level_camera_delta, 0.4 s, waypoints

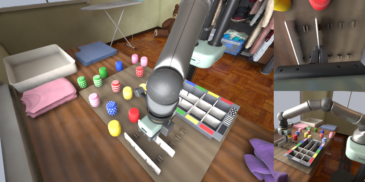R 57 398 200, 0 100 0, 73 0 68, 2. Camera 450, -1 69 73, 100 1 0

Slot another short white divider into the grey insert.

R515430518500483500498
